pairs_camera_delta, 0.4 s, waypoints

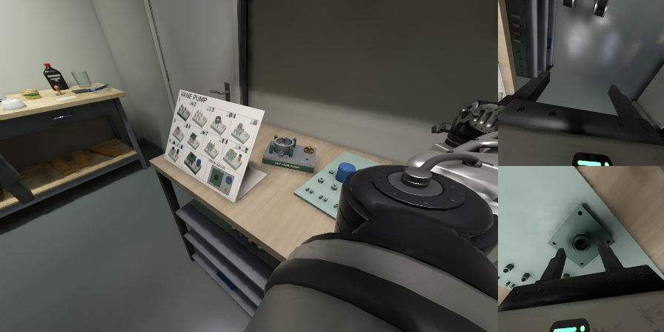R 584 40 563, -1 81 59, 99 -8 13, 60. L -309 59 172, 0 81 59, -62 46 -64, 110. Base. Head -52 36. Camera 437, 0 -81 -59

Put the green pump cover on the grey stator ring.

R: position x=+0 y=+22 z=+16 rotation rx=-0.1 ry=+0.4 rz=-0.6 | L: position x=+0 y=+0 z=+0 | base forward=+0 left=+0 turn_left=+0.0 | head pan=+0.1 tilt=+0.0
